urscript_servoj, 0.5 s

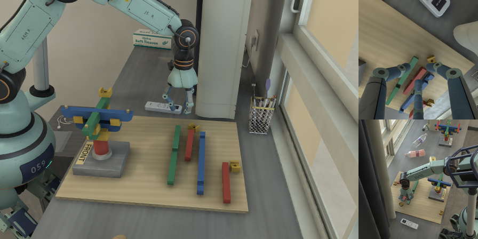R joints -31 25 89 -6 57 13, 440 275 913, 0 0 -100, 93 36 0, 39, tips 0 -27 147, 24 14 147, -24 14 147. Torso joints 186. Base. Camera 801 -591 1466, -33 77 -54, 91 41 3
servoj([-0.5495, 0.4330, 1.5503, -0.1079, 1.0033, 0.2353])
rq_move(185)
set_thumb([0.000, -0.027, 0.147])
set_index([0.024, 0.014, 0.147])
set_middle([-0.024, 0.014, 0.147])
set_torso([0.186])
set_base([0.000, 0.000, 0.0000])

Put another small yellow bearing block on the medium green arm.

servoj([-0.5552, 0.5738, 1.4163, -0.1070, 0.9842, -0.0977])
set_middle([-0.024, 0.013, 0.147])
